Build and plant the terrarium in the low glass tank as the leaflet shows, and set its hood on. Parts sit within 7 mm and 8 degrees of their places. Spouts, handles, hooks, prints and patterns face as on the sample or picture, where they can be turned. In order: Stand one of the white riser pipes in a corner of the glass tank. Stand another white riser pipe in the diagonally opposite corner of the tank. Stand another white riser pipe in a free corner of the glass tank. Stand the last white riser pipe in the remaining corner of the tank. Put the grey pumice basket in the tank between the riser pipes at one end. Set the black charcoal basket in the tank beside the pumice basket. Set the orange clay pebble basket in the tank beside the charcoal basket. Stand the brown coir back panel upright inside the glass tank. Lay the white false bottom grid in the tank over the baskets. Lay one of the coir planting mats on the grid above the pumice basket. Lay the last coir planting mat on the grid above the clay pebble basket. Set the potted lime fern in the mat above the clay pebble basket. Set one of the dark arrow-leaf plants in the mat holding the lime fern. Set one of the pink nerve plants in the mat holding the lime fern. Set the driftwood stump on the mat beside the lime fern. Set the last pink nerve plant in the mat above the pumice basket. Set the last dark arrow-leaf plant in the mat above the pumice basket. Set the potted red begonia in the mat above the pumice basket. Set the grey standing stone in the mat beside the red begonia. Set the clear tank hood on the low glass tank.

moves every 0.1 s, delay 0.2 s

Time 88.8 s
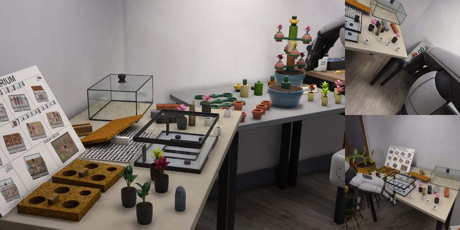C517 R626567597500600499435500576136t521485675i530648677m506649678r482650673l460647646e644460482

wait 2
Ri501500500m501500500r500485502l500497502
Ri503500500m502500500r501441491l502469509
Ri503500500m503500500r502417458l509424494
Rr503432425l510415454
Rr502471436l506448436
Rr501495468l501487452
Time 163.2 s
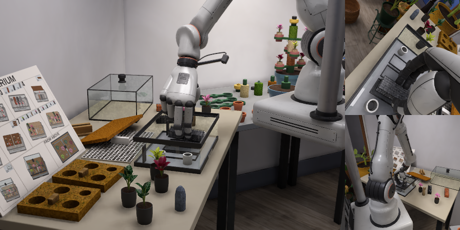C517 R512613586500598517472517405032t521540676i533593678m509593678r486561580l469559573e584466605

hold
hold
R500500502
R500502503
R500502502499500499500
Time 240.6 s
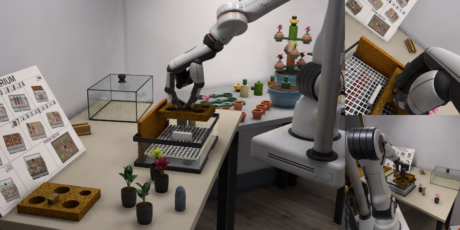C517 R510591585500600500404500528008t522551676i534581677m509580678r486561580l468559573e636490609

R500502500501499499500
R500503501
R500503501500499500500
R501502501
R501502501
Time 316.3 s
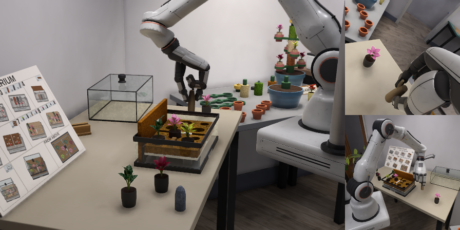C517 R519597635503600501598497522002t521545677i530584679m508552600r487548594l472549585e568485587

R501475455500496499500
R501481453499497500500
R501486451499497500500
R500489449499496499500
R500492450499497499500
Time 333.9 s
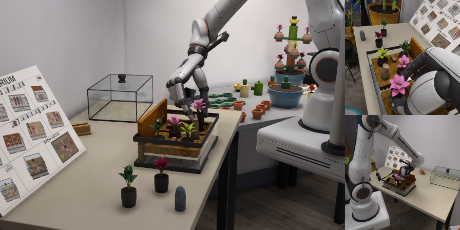C517 R520599585528590468416507447011t520540677i531593681m508552600r487548594l472549585e592474582

R501504501
R501506500
R501507500
R501508500
R501507500
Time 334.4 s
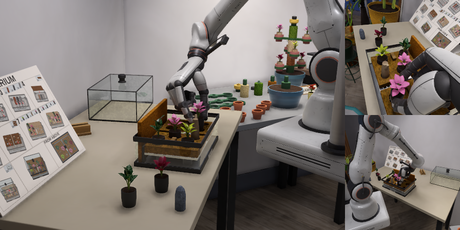C517 R520602585528590467416507447011t520540677i531593681m508552600r487548594l472549585e590474584

R501506500
R501505500
R501504500
R501502500
hold
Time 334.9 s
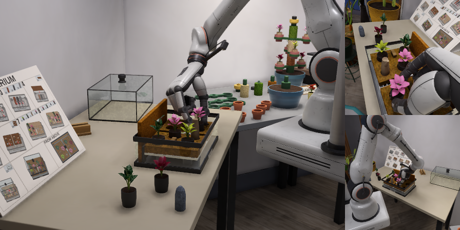C517 R520606585528590467416507447011t520540677i531593681m508552600r487548594l472549585e588476585

hold
Rt501491500i500503500
Rt502489500i500504500
Rt503488500i500506500
Rt500496499i500503499
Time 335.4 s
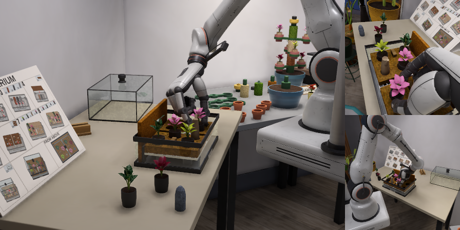C517 R520606585528590468416507447016t521536677i531594680m508552600r487548594l472549585e588476585

Rt499503499i499504499
Rt499505500
Rt499504500i499501499
hold
hold
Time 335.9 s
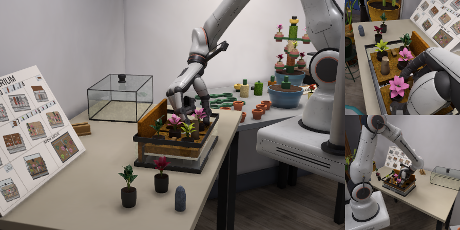C517 R520606585528590468416507447022t522532677i530600680m508552600r487548594l472549585e588476585

R498494503t500501500i500499499
R495489507
R493486508
R494485507
R497490504
R500496501
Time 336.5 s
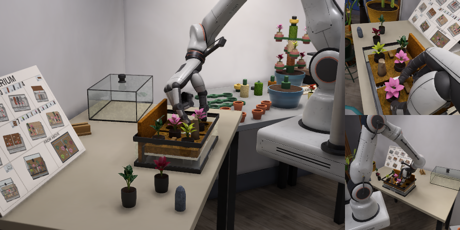C517 R517602587528590468416507447020t521534676i530598678m508552600r487548594l472549585e588476585

hold
hold
R501488501t500495500i504506500m499516554r499506500l499504501
R499475499t500491500i504510500m501556578
R496466490503502498500l499504501
R492465479505505496500m502532522r500502500
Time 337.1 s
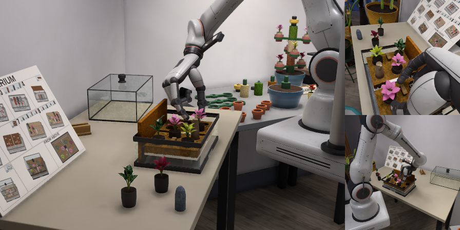C517 R516598588528590468416507447021t521533676i531600678m508550614r487549594l472550585e589475585

R487469467507507495500i500501500m501511503r500502500l500502500
R483477459508509493500r500502500
R480482453508511492500r499502500l500501499
R479487452508512493500r499502500l500501499
R480490451508514494500
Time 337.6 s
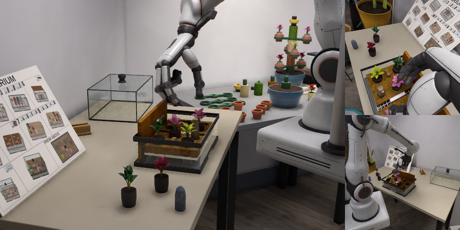C517 R510582575533591474412520457061t521525676i534608678m509607678r486555594l470555586e600471573

R480493452507515495500r500501500
R481495453506516496500
R482497456506517498500
R483498457506517500500
R484499458506517502500
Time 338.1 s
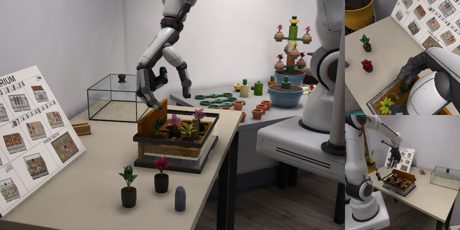C517 R499577549539590478408536486062t521525676i534608678m509608678r486557594l470556585e600470567

R485501460506517504500
R486502461506517506500
R487504461506516507500
R487505461507515507500
R486506461508515508500
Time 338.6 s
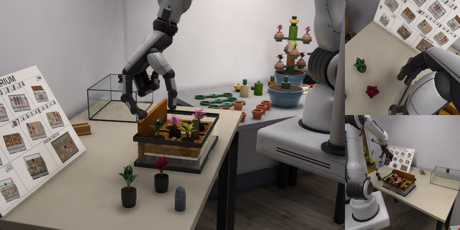C517 R488578526528594479408532521062t521525676i534608678m509608678r486557594l470556585e596471561

R486508461508515508500
R486512461508514508500
R487516461508512508500
R488520466508510506500
R490523472507509505500
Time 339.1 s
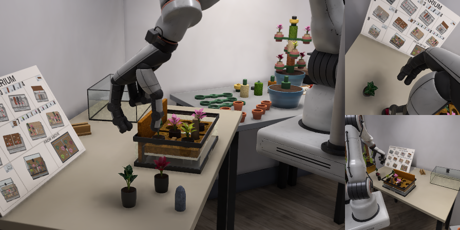C517 R479582505510599489414514550062t521525676i534608678m509609678r486557594l470556585e587476548

R494522484505507504500
R498517494503504503500
R500509499
hold
R501499501
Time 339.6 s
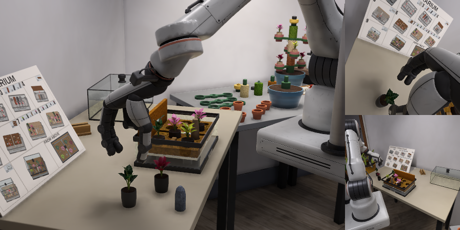C517 R474594493500600501422500563062t521525676i534608678m509609678r486557594l470556585e576485534

hold
hold
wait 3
R500500502
hold
R501499501
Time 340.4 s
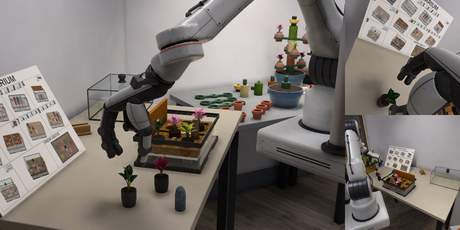C517 R474594493500600500422500563062t521525676i534608678m509609678r486557594l470556585e576485534

hold
R501503501
R500512501
R500521501
R501528501
R501529501
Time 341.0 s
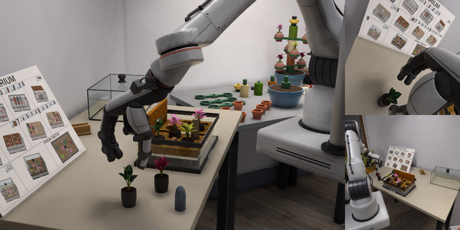C517 R474598493500600500422500563062t521525676i534608678m509609678r486557594l470556585e575486533

R501527500
R501523501
R501519501
R500514501
R500511501
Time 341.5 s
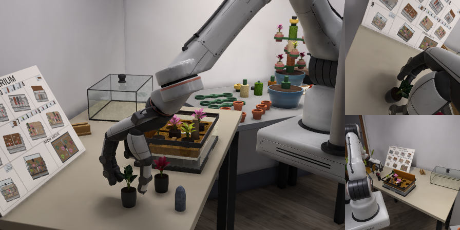C517 R474613493500600501422500563062t521525676i534608678m509609678r486557594l470556585e571491529

R501507501
hold
hold
hold
hold
Rt500503500i500498500m500498500
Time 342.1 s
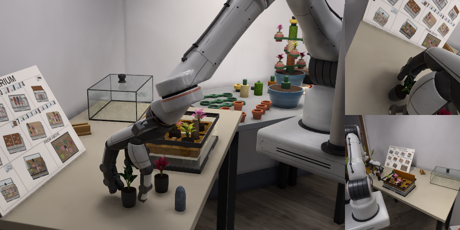C517 R474617493500600500422500563062t521525676i534608678m509609678r486557594l470556585e569493528

Rt500505500i500495500m500496500
Rm500496500
Rt500504500i500495500m500496500
Rt500504500i500496500m500496500
Ri500495500m500496500
Rt500504500i500496500m500496500
Rt500504500i500496500m500496500
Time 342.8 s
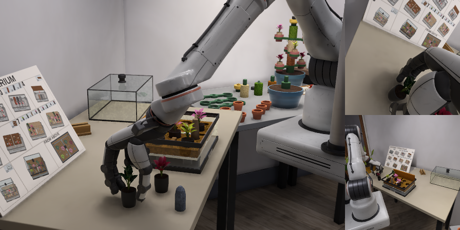C517 R474617493500600500422500563050t522531677i534601678m508603678r486557594l470556585e569493528

Rt500504500i500496500m501496500
Rt500504500i500496500m501496500
Rt500504500i500496500m500496500
Rt500504500i500496500m500496500
Rt500504500i500495500m500496500
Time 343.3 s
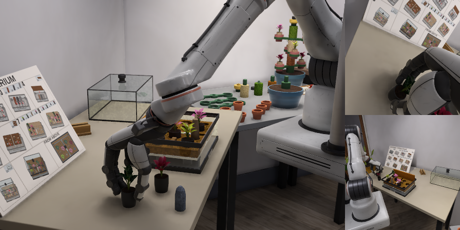C517 R474617493500600500422500563037t522537677i534594678m509596678r486557594l470556585e569493528

Rt500499500i499500500m500496500
Ri500501500m500496500
Rt500502500i500498500m500501500
Rt500508499i500496500m500500499r500500499l500500499
Rt500510498i499495499m500499499r500500496l501500496
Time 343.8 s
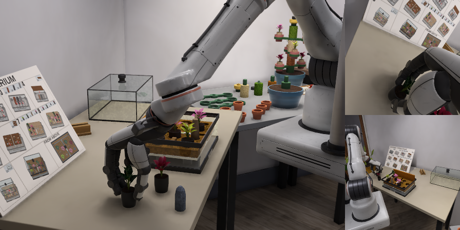C517 R474617493500600500422500563032t522538677i533592678m509590678r486557594l470556585e569493528

Rt500507499i499496499
Rt501506498m500497499r500500496l501501496
Rt501506498r500500496l501501496
Rr500501496
Rt501506499i500495498r500501496l500501497
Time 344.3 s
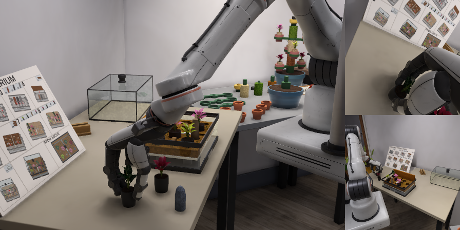C517 R474617493500600500422500563029t521541677i534591678m509591677r486557589l470556581e569493528

R500498500t501506499r500501496l500501497
R500490501500501500500r500501496l500501497
R501482501t501507499r500501497l500501497
R501475502500503500500
R501470504500504500500m499497500r499502498l500501498
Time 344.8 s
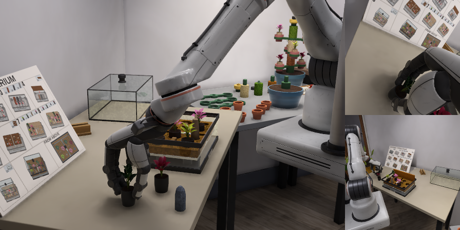C517 R474616493500600501422500563027t521541676i534590678m509590677r486558583l470558575e569492528

R503465509500506500500m499497499
R504461514500508500500t501507498
R506459521500510499500t501508498i499495499m500497499r500502499
R508458529500512499500
R509461535500513500500t501508498m500497499
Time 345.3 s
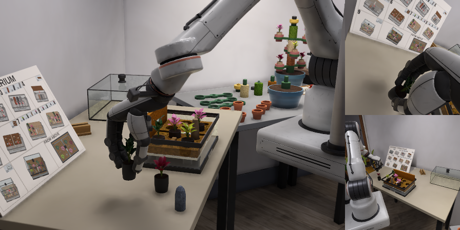C517 R475599496500600500429500570026t521542676i534590678m508589677r486560580l469559573e574486533

R511467540501514500500i499494499
R512472544501515499500
R512476546501516499500
R513481548501516499500
R514486551501516499500
